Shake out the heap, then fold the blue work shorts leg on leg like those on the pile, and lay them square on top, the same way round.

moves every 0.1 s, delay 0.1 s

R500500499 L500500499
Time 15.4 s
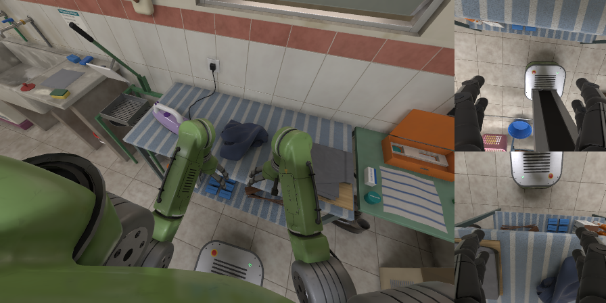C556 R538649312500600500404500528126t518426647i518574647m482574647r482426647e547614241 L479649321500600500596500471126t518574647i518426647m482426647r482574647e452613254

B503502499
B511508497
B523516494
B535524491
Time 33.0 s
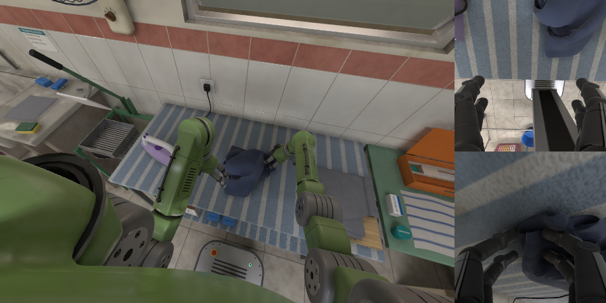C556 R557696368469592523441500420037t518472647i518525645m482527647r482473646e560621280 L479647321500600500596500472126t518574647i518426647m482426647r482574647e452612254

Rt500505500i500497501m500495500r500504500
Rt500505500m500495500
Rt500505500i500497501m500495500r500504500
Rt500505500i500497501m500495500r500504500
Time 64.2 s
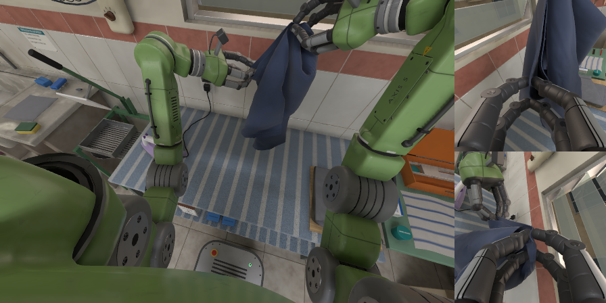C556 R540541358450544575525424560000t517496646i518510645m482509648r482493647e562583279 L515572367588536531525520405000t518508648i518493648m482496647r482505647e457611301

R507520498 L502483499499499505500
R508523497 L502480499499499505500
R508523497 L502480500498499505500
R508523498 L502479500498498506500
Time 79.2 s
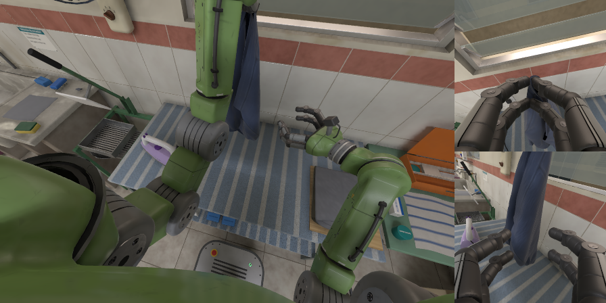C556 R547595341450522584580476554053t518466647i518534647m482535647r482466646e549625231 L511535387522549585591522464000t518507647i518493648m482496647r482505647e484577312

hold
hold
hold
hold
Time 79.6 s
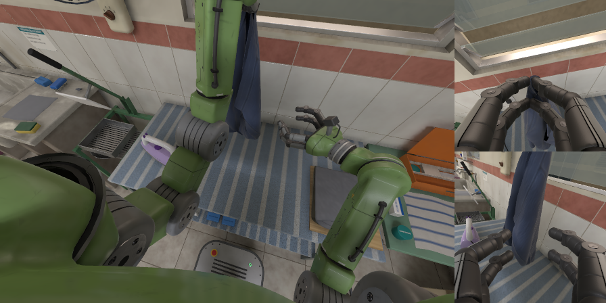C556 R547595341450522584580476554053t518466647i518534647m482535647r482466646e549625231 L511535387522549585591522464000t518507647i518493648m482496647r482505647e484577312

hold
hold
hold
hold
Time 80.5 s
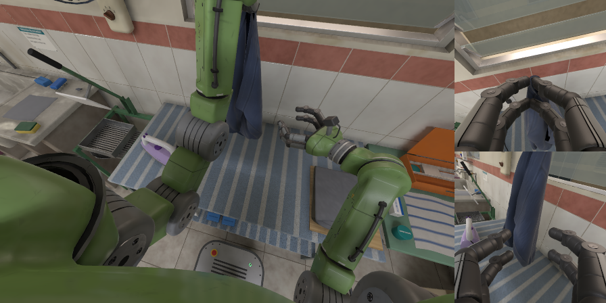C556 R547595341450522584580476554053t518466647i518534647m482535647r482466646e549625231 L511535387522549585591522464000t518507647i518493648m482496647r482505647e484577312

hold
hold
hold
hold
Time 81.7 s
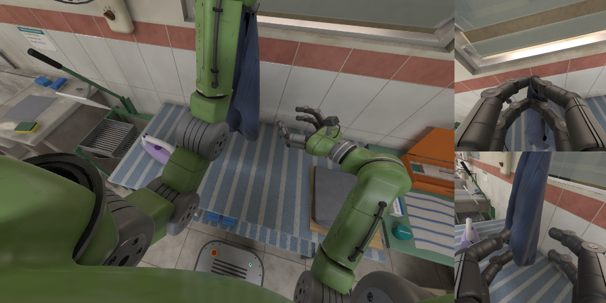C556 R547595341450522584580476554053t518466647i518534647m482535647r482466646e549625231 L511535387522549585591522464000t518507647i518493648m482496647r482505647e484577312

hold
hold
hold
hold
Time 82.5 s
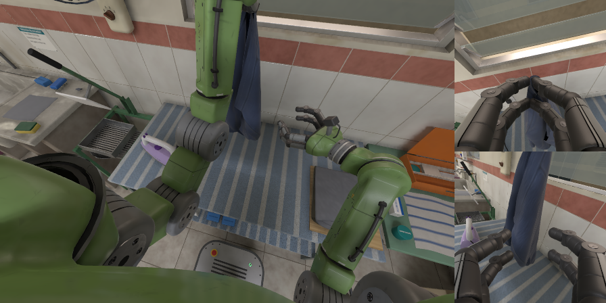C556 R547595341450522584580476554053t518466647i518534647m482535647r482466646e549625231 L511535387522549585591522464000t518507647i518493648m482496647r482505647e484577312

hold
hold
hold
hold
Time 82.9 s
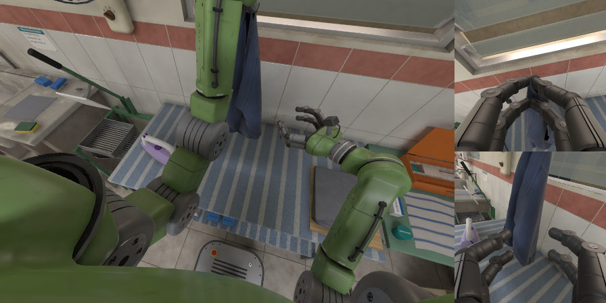C556 R547595341450522584580476554053t518466647i518534647m482535647r482466646e549625231 L511535387522549585591522464000t518507647i518493648m482496647r482505647e484577312

hold
hold
hold
hold
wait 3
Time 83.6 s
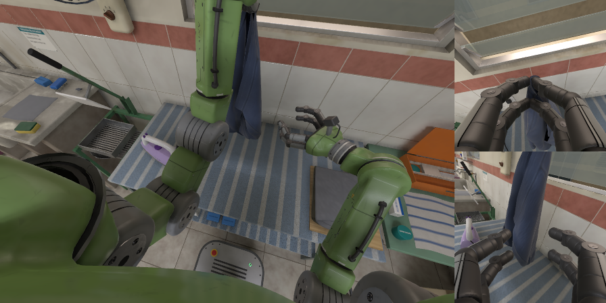C556 R547595341450522584580476554053t518466647i518534647m482535647r482466646e549625231 L511535387522549585591522464000t518507647i518493648m482496647r482505647e484577312

hold
hold
hold
hold
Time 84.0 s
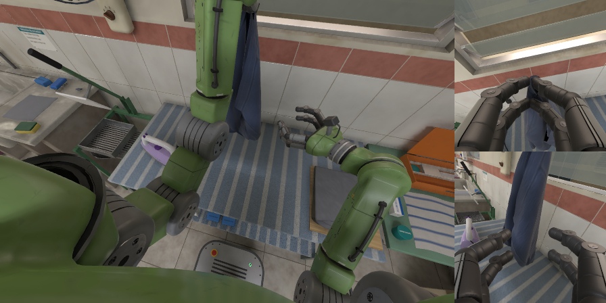C556 R547595341450522584580476554053t518466647i518534647m482535647r482466646e549625231 L511535387522549585591522464000t518507647i518493648m482496647r482505647e484577312

hold
hold
hold
hold
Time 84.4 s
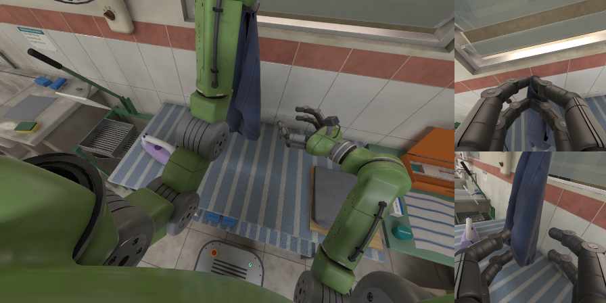C556 R547595341450522584580476554053t518466647i518534647m482535647r482466646e549625231 L511535387522549585591522464000t518507647i518493648m482496647r482505647e484577312

hold
hold
hold
hold
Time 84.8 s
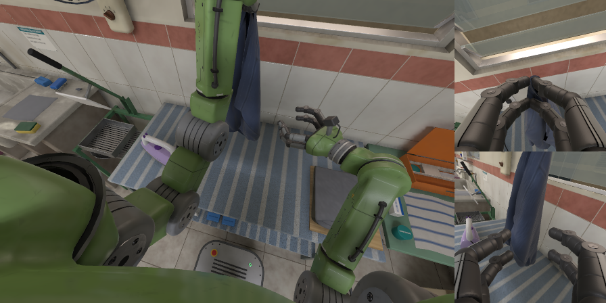C556 R547595341450522584580476554053t518466647i518534647m482535647r482466646e549625231 L511535387522549585591522464000t518507647i518493648m482496647r482505647e484577312

hold
Rt500501500i500498500m500499500r500501500 L499499498
Rt500505500i500494500m500495500r500505500
hold
Rt500505500m500495500r500505500
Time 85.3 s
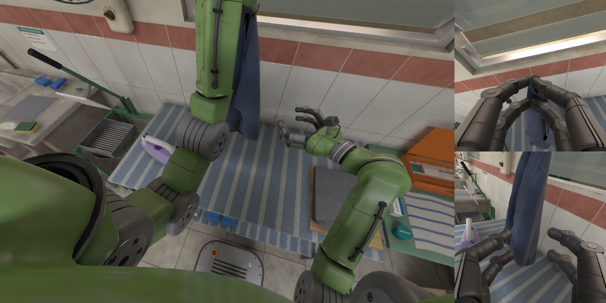C556 R547595341450522584580476554047t518468647i518532647m482533647r482468646e549625231 L511535387522549585591522464000t518507647i518493648m482496647r482505647e484577312

Ri500496499
Rt500505499i500493498m500493499r500506499
Rt500508498i500487497m500488497r500512497
Rt500501500i500501500m500499500r500501500
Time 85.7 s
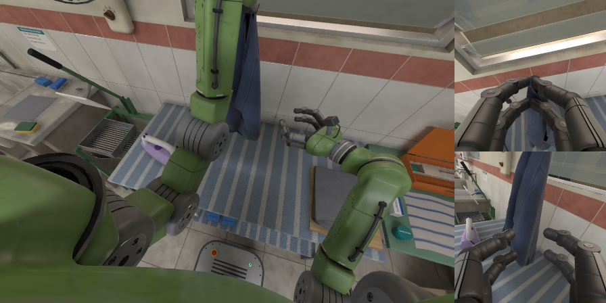C556 R547595341450522584580476554036t518473646i518525646m482527646r482473646e549625231 L511535387522549585591522464000t518507647i518493648m482496647r482505647e484577312

Rt500497501r500497501
hold
hold
hold
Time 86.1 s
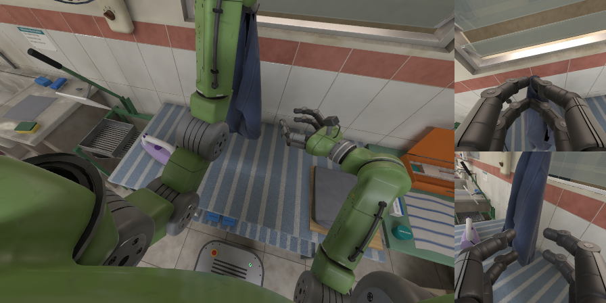C556 R547595341450522584580476554039t518472647i518527646m482527647r482473646e549625231 L511535387522549585591522464000t518507647i518493648m482496647r482505647e484577312

hold
hold
hold
hold
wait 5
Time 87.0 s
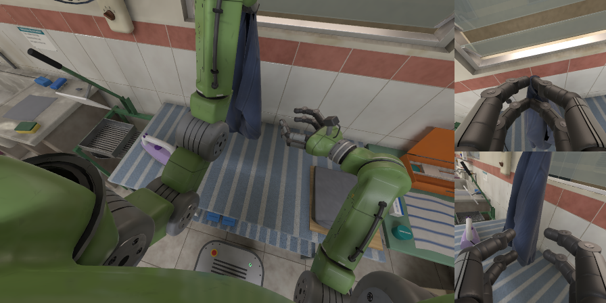C556 R547595341450522584580476554039t518472647i518528646m482527647r482472647e549625231 L511535387522549585591522464000t518507647i518493648m482496647r482505647e484577312

hold
hold
hold
hold
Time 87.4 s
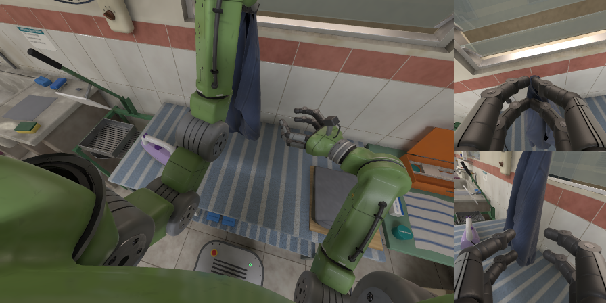C556 R547595341450522584580476554039t518472647i518528646m482527647r482472647e549625231 L511535387522549585591522464000t518507647i518493648m482496647r482505647e484577312

hold
hold
hold
hold
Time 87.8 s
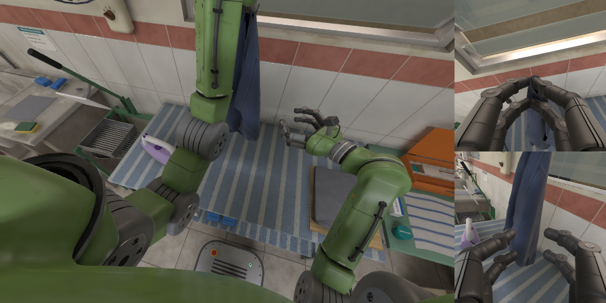C556 R547595341450522584580476554039t518472647i518528646m482527647r482472647e549625231 L511535387522549585591522464000t518507647i518493648m482496647r482505647e484577312

hold
hold
hold
hold
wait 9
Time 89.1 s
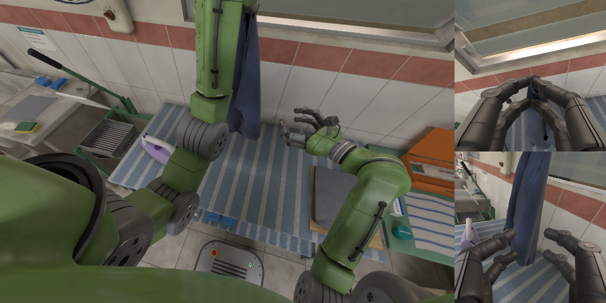C556 R547595341450522584580476554039t518472647i518528646m482527647r482472647e549625231 L511535387522549585591522464000t518507647i518493648m482496647r482505647e484577312

hold
hold
hold
hold
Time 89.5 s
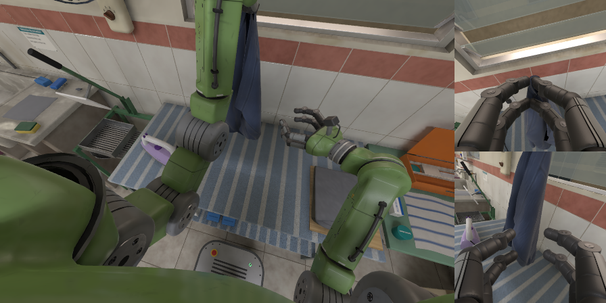C556 R547595341450522584580476554039t518472647i518528646m482527647r482472647e549625231 L511535387522549585591522464000t518507647i518493648m482496647r482505647e484577312

hold
hold
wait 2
R490497516e504493508
R481494533e507491521
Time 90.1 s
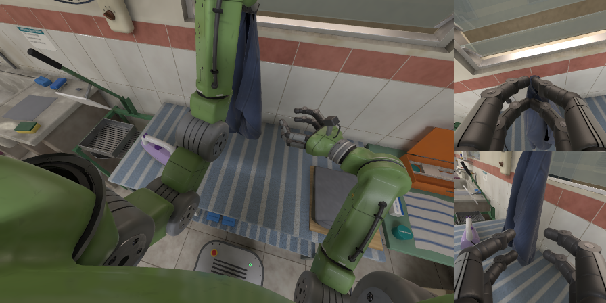C556 R547595341450522584580476554039t518472647i518528646m482527647r482472647e549625231 L511535387522549585591522464000t518507647i518493648m482496647r482505647e484577312

R500500499 L499499498
hold
hold
hold
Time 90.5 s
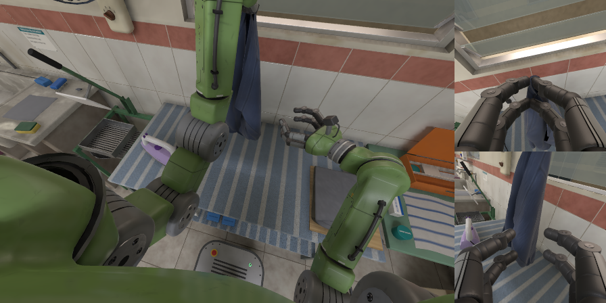C556 R547595342450522584580476554040t518472647i518528646m482527647r482472647e549624232 L511535387522549585591522464000t518507647i518493648m482496647r482505647e484577311

hold
hold
hold
hold
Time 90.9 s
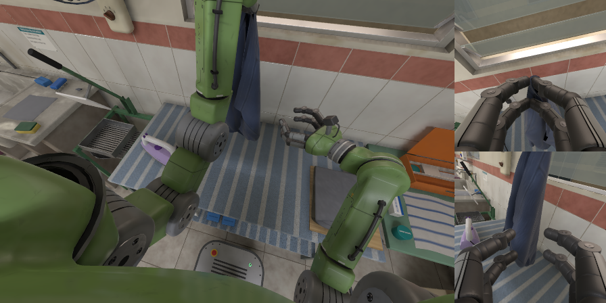C556 R547595342450522584580476554040t518472647i518528646m482527647r482472647e549624232 L511535387522548585591522464000t518507647i518493648m482496647r482505647e484577311

hold
hold
hold
hold
R507491498e502491502
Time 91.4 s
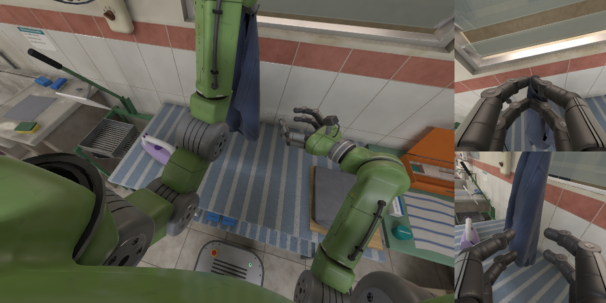C556 R547595342450522584580476554040t518472647i518528646m482527647r482472647e549624232 L511535387522548585591522464000t518507647i518493648m482496647r482505647e484577311

R514483497e505489508
R518478497
R518480497
R518479498
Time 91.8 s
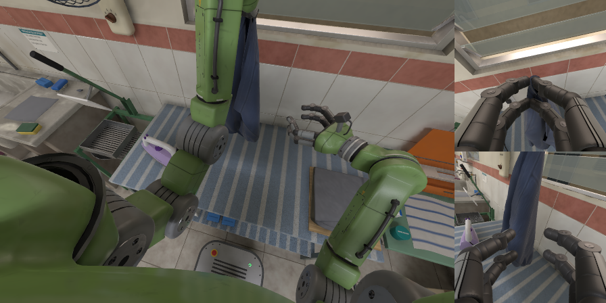C556 R553591341450522584580476554040t518472647i518528646m482527647r482472647e551623234 L511537387522548585591522464000t518507647i518493648m482496647r482505647e484579311

R516480498
R510486498
hold
hold
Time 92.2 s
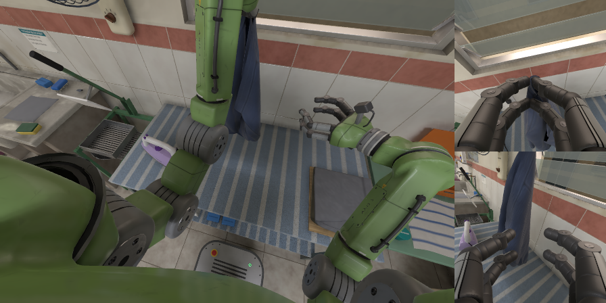C556 R558585340450522584580476555040t518472647i518528646m482527647r482472647e555620239 L511537387522549585591522464000t518507647i518493648m482496647r482505647e484579311

R499499498
hold
hold
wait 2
R500498503 L499495502500498500500
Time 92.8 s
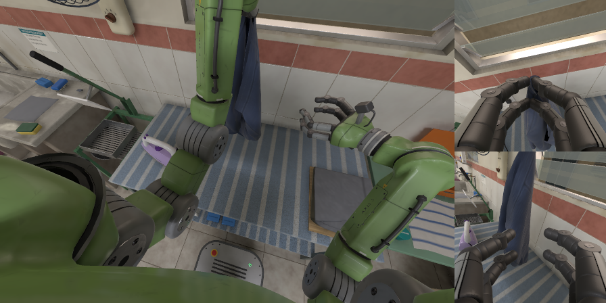C556 R559585340450522584580476554040t518472647i518528646m482527647r482472647e555620239 L511537387522548585591522464000t518507647i518493648m482496647r482505647e484579311

R500496508500501501500 L498491505501496500500
R500494514 L498487510502494500500
R499494517500502502500 L498485514502492500500
R498493520500502502500 L497483516502491499500
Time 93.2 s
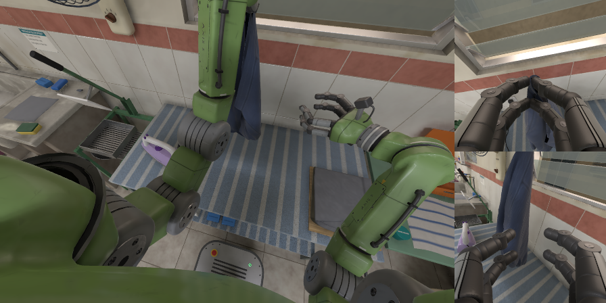C556 R559584344450522584581477554040t518472647i518528646m482527647r482472647e556619242 L510535389518548586592522468000t518507647i518493648m482496647r482505647e486576313

R496494521500502502500 L497483515502490499500
R494494521501502502500 L496483514503490499500
R492495520501502502500 L496483514503490500500
R491495519500502502500 L496484514503490500500
